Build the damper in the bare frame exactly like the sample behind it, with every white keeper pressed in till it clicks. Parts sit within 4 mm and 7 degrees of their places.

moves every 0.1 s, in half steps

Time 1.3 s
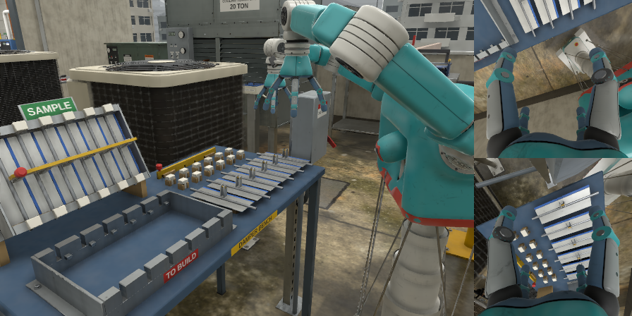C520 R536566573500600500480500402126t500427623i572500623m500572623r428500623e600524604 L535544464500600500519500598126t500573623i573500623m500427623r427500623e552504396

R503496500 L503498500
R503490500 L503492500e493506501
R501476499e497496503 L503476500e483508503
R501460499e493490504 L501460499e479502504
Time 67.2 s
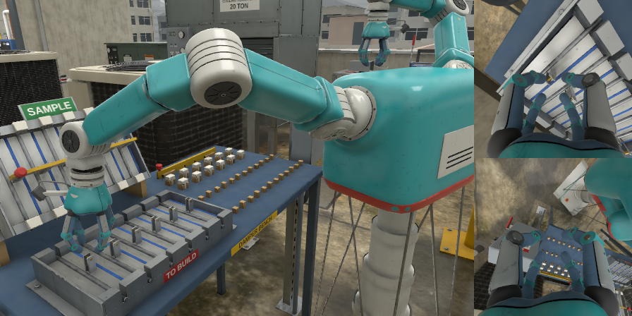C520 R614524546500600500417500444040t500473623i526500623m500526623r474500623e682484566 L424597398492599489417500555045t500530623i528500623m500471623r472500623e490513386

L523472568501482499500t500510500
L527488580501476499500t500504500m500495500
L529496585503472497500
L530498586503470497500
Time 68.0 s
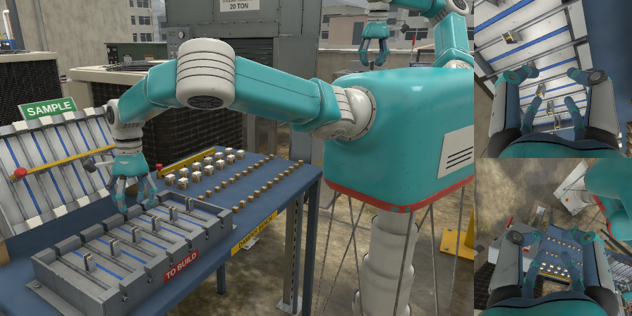C520 R614524546500600500417500444040t500473623i526500623m500526623r474500623e682484566 L436595434498599490401500515060t500537623i536500623m500464623r464500623e485515391

L529498585504464499500
L530498583504464499500
L530498583503464500500e475516537
L530496583503464500500
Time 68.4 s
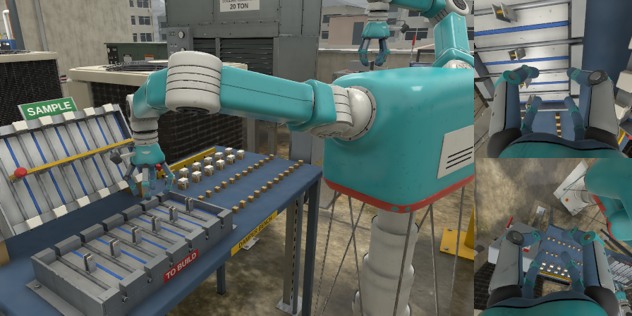C520 R614524546500600500417500444040t500473623i526500623m500526623r474500623e682484566 L442595453500600493401500488060t500537623i537500623m500464623r464500623e480520397

L530496586503464500500
L530500583503462500500
L529498585504462501500
L529496585504464501500
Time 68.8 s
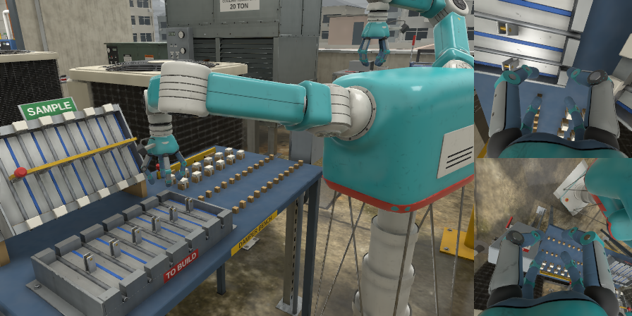C520 R614524546500600500417500444040t500473623i526500623m500526623r474500623e682484566 L448595472501600495408499461060t500537623i537500623m500464623r464500623e474524408

L526496585503466500500
L523496585503466500500
L520498588504466501500
L517498588504466501500
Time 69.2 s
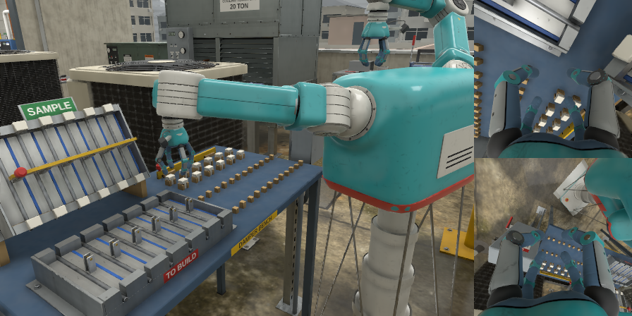C520 R614524546500600500417500444040t500473623i526500623m500526623r474500623e682484566 L453595492502600498421500439060t500537623i537500623m500464623r464500623e470528422

L509496588501468501500
L500500588501470501500
L498516582503470503500
L496534569503474503500
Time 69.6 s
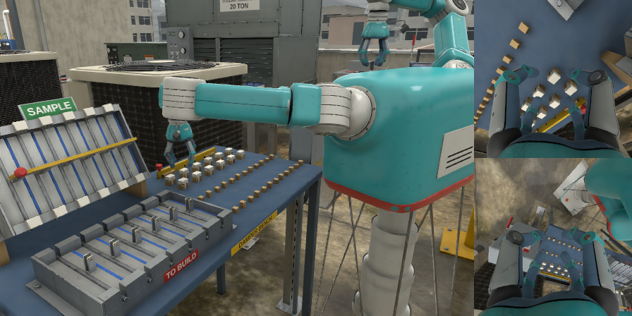C520 R614524546500600500417500444040t500473623i526500623m500526623r474500623e682484566 L453596509501600499435500424060t500537623i537500623m500464623r464500623e469533439

L495552542501480501500
L497562517501488501500
L500552503501494501500e501516510
L500534497e500512506
